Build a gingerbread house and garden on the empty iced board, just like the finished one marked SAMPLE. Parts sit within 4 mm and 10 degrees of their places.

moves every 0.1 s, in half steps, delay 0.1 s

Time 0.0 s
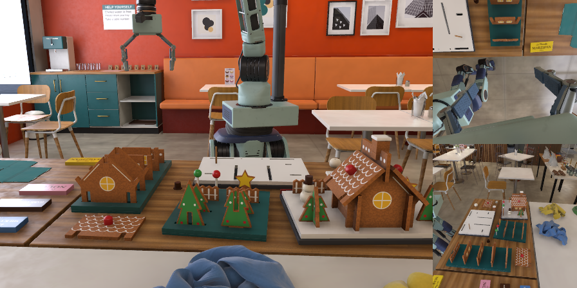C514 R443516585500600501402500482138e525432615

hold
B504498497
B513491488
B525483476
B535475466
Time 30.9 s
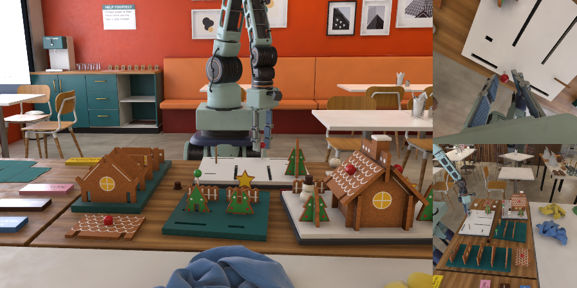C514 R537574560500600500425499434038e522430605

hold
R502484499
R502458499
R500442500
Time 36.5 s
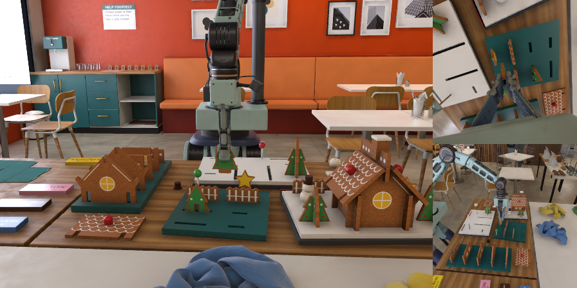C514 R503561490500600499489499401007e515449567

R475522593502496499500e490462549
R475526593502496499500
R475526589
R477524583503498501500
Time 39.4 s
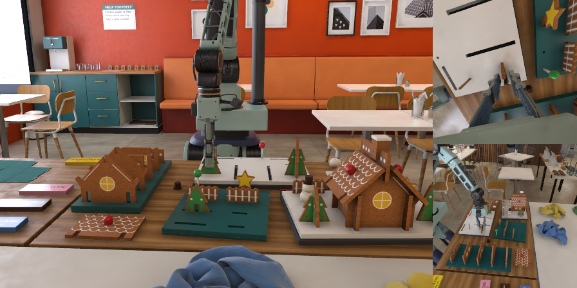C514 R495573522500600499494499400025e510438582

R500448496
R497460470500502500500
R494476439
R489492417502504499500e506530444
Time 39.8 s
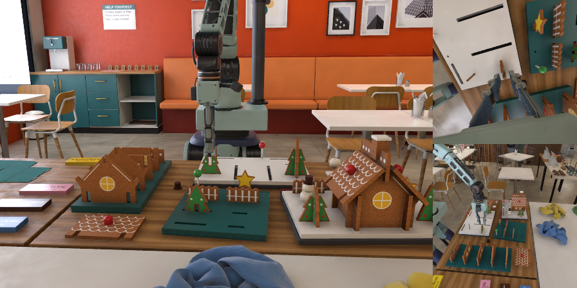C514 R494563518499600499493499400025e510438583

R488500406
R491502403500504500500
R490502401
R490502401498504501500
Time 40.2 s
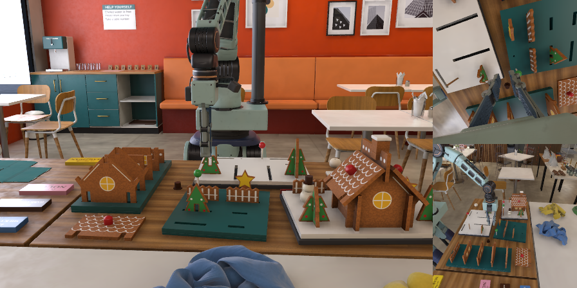C514 R492563497500600500490500401025e510448568

R488502402497504499500
R488502402497504499500
R489502404499504498500
R490502410500504500500
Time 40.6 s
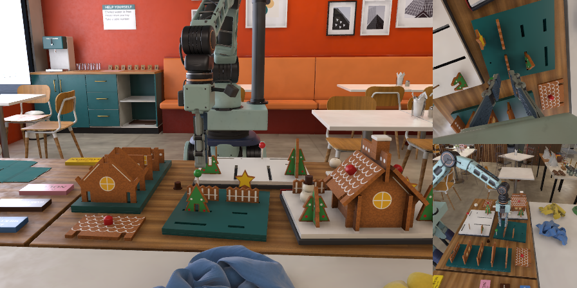C514 R490563479500600500487500401025e508459557

R490502419498504501500
R494506442
R496510468
R499506485
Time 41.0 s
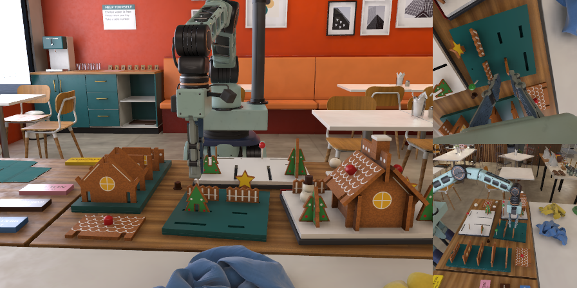C514 R487564461500600501485501401025e504478545

hold
hold
hold
R501518502
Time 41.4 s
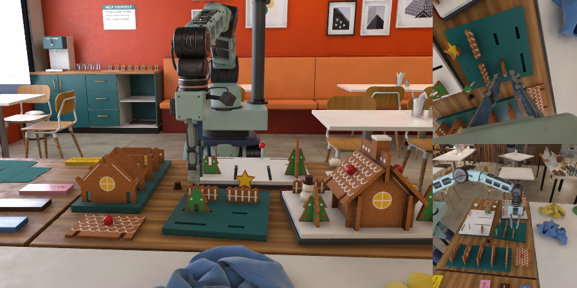C514 R487565460500600500485500401025e504478545

R502536504
R503540501
R502528499498500501500e512508496
R500516500
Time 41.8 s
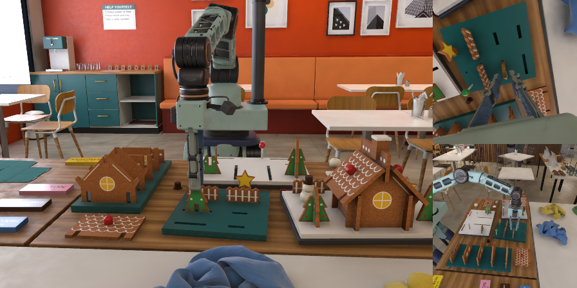C514 R488571460500600500485500401025e504479544

R498506501
hold
R500500500500500500475
hold
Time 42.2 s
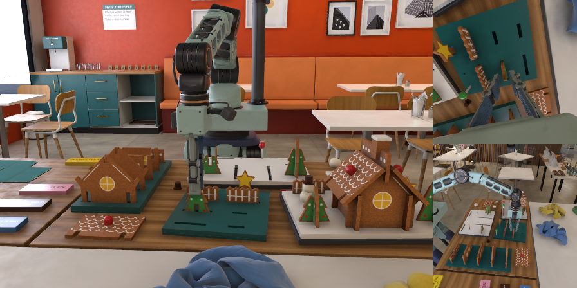C514 R488573460500600499485499401025e505480544

hold
hold
hold
hold
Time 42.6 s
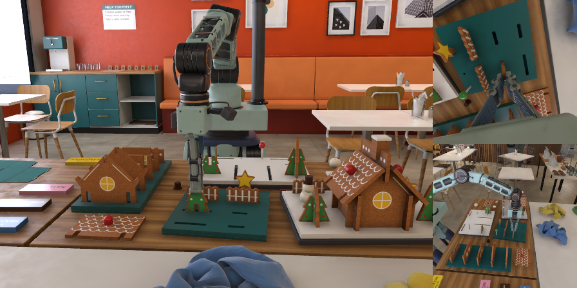C514 R488573460500600499485499401007e506480544

R500496500
R500482500
R499464503500502500500
R501454515500512500500
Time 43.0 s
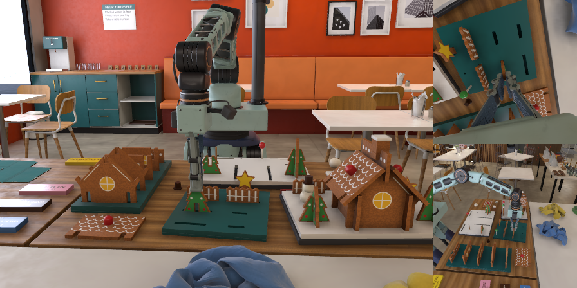C514 R488570460500600499485499401007e505478545

R505450529500522500500
R505452543502528499500
R504456550502532499500
R505462552502536499500
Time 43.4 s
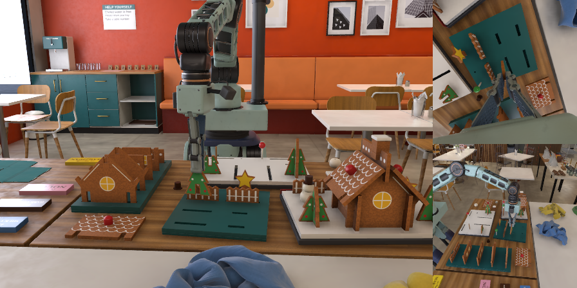C514 R488561466500600499471499404007e508469550

R506468553503536501500
R505474552503536501500
R505480552502536499500
R505484552502536499500
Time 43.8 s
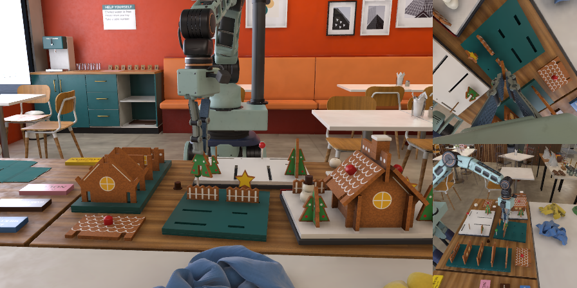C514 R490554478499600499446499416007e511457559

R504488553501536502500
R508492553500534500500
R505496552502536499500
R505496552502536499500
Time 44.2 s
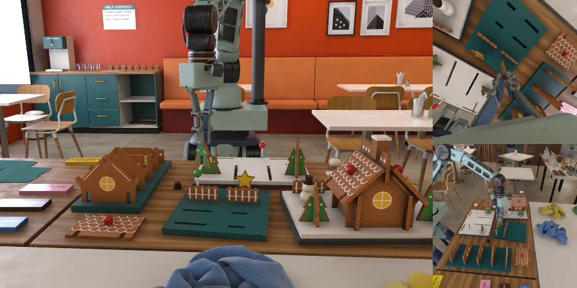C514 R491551489499600499425499434007e515448568

R507498551502534499500e518476533
R505498552502534499500
R505498552503536501500
R504498550503536501500
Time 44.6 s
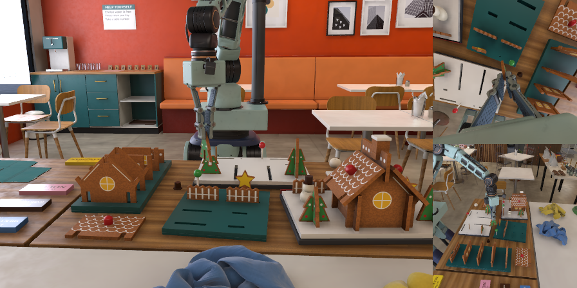C514 R492551501500600499410500457007e518442576

R505498552500536500500
R505498552500536500500
R505498552502534499500
R505500547502532499500
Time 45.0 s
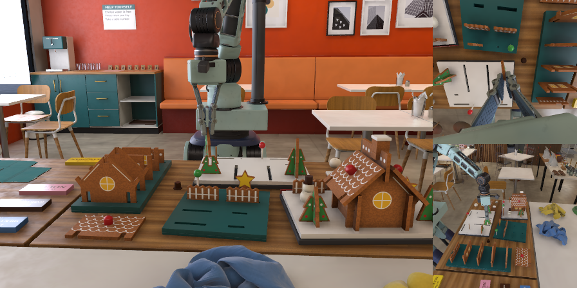C514 R493550512500600499401499483007e519437585

R505502543502528499500
R505506529502520499500
R502510517501512502500
hold
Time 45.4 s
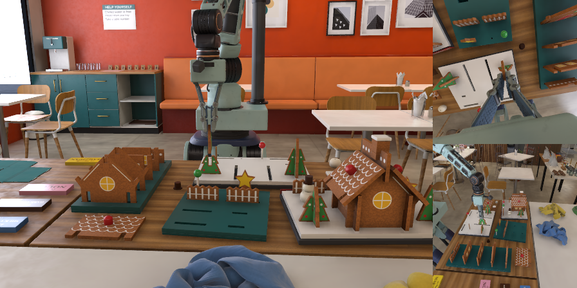C514 R495551521500600499400500504007e518434592

R499502503500502500500
hold
hold
R502504499501498502500
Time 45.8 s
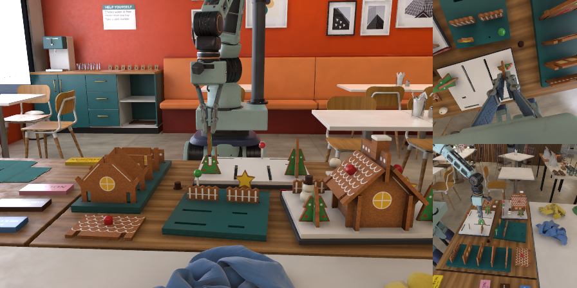C514 R494552522500600500400500507007e519434592

R500510500
R500514500501500502500
R500518500
R500528500
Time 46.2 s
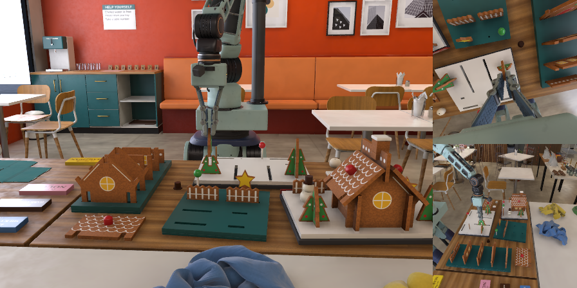C514 R495554522499600500400499506007e520435590

R498540501
R498546501
R501546502
R501542502
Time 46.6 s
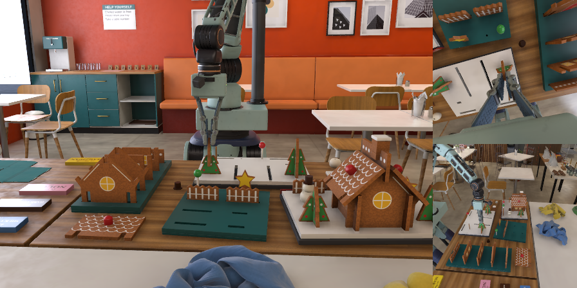C514 R495563522499600501400499506007e521438585

R500532500
R500518500
hold
hold
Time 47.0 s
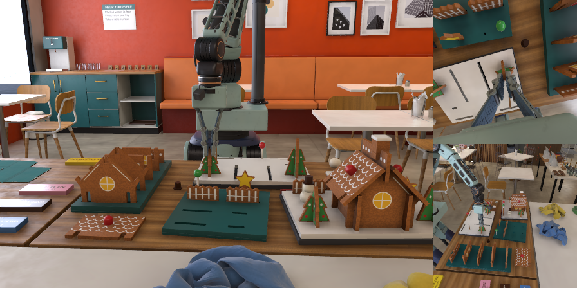C514 R495568522499600500400499506007e521439582

R500502500501500502518
hold
R497502499500500500500
hold
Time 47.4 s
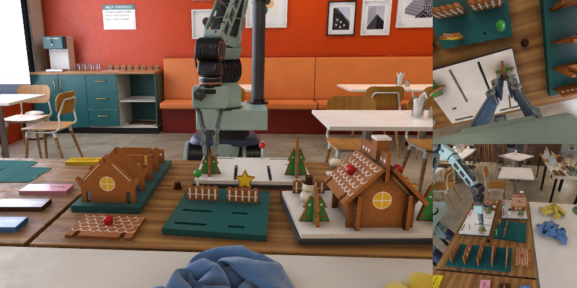C514 R495569522498600501400498506016e521439582

R500498500
R502472499
R502448495e504486528
R492452473500506500500
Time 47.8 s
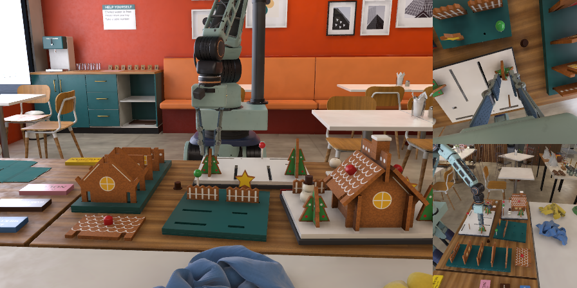C514 R494564522498600500400498506025e521438585

R481476444500512500513
R471500422502516499500
R468514412499516498500
R468520412499516498500
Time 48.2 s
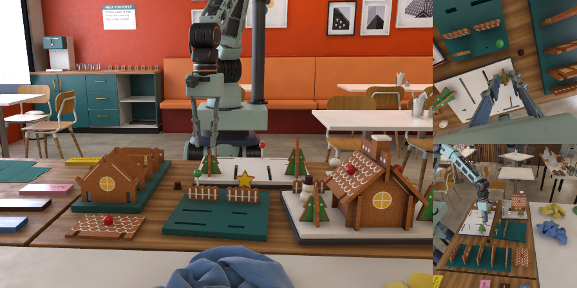C514 R490560509499600501401499516038e521445574

R468520412497518499500
R471520418497516499500
R476518427497514499500
R481514444497512499500
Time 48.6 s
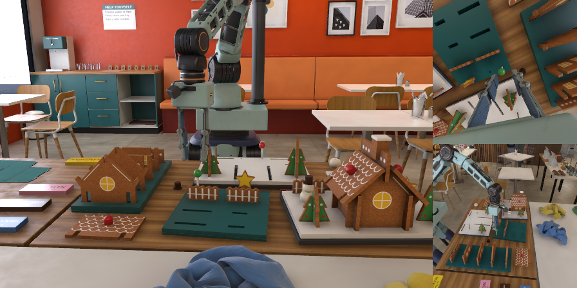C514 R483565491500600501404499528038e518457559

R486508462497508499500
R492504481
hold
hold
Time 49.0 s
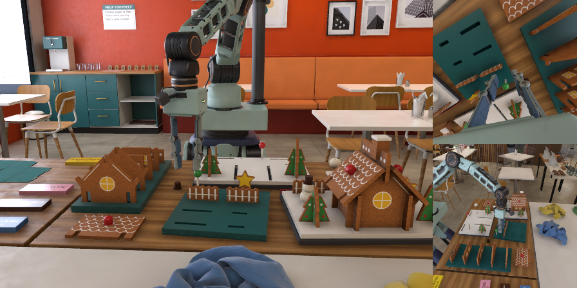C514 R481566484500600501405500532038e516461556

hold
hold
B492504500
B480510500
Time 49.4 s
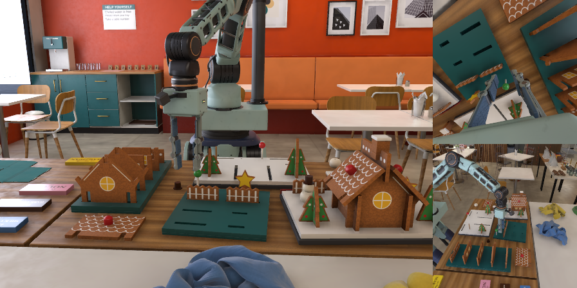C514 R481566484500600500405500532038e517461557

B472514500
B476512500
B488506500
R498502496
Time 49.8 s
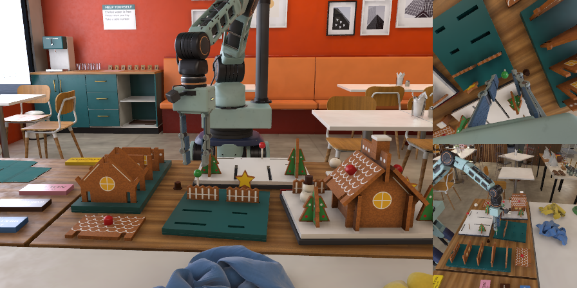C514 R487566494500600500405500532038e522460566

hold
hold
hold
hold
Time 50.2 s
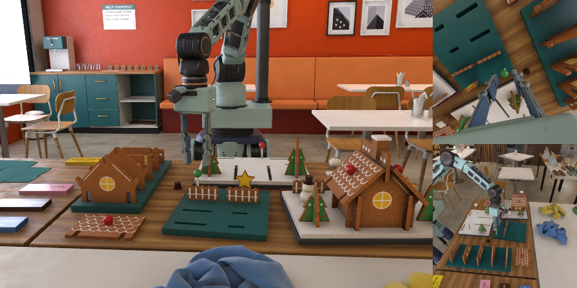C514 R486566494500600500405500532038e522461566

R500522500
R503542501501500502500
R502546499
R500538500
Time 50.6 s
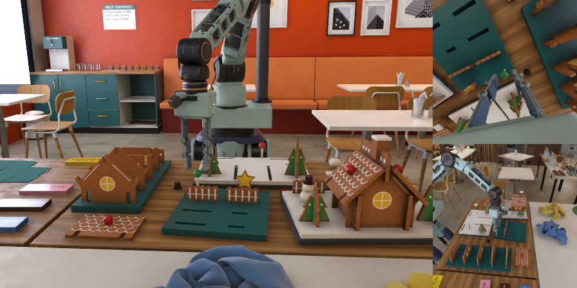C514 R487572494499600501405499532038e522464563

R498522501500500500500
hold
hold
R500498500500500500462
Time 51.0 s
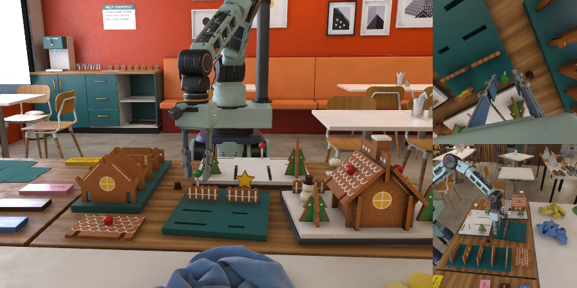C514 R487576494499600501405499532038e522465563

hold
hold
hold
hold
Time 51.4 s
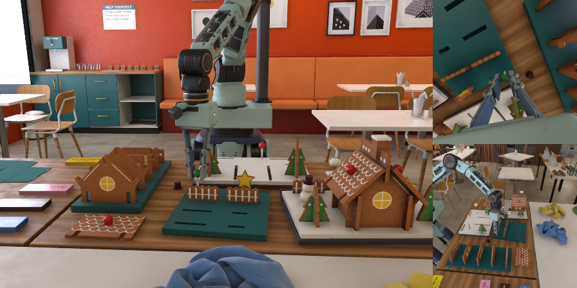C514 R487576494499600501405499532020e522465563

hold
R500498500
R500482500
R501464502
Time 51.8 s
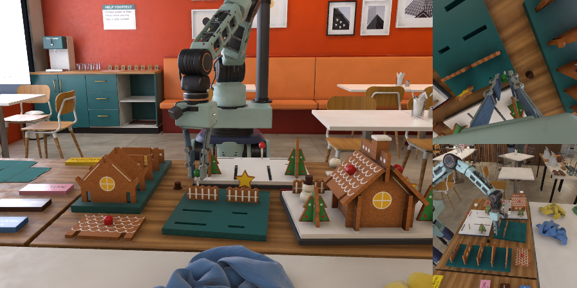C514 R487574494499600501405499532019e522464563

R508452519500504500500
R518446538500508500500
R529442557500512500500
R533440569502516499500
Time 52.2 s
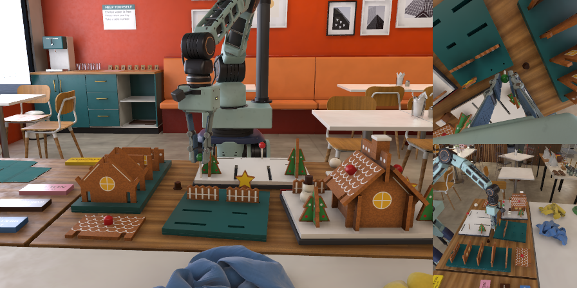C514 R489565499499600500407500536019e523457569

R536440574502516499500
R537444576503516501500e526446577
R540462583503518501500
R542484586504520498500
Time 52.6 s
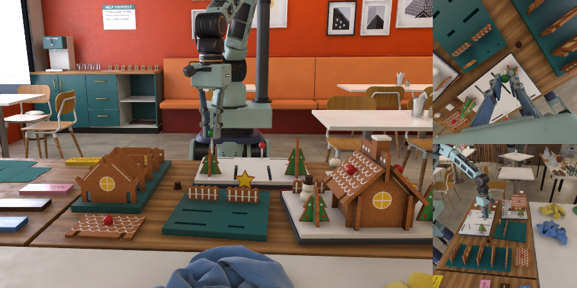C514 R499552518499600499413500549019e529441590

R540510587504520498500
R540528587503518501500
R541536585503518501500
R541536585502518499500
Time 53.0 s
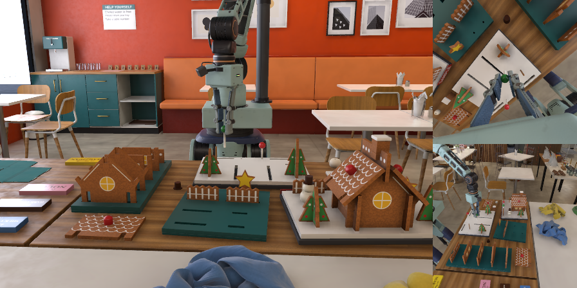C514 R508556537500600500421500561019e529434604

R540536585502518499500
R540536585500518500500
R537534578500518500500
R532530567502516499500
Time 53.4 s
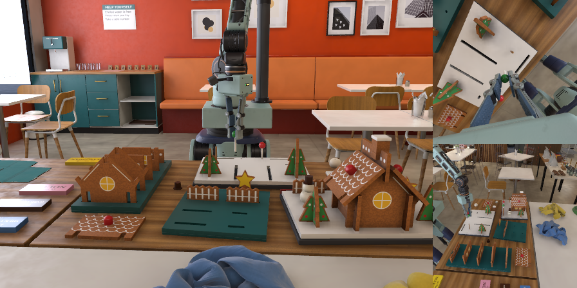C514 R516564556500600500430500572019e526430615

R522526545502510499500
R512522526
R505512509502502499500
hold
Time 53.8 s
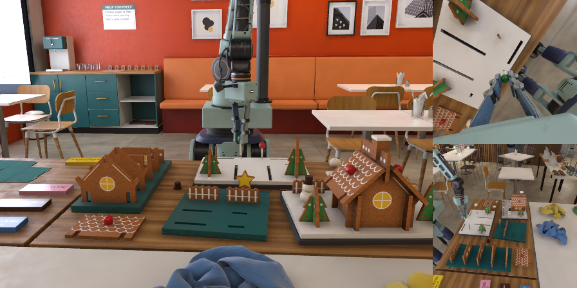C514 R520569562500600500434500575019e527430616

R500500500
hold
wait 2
R503504496
R504508495
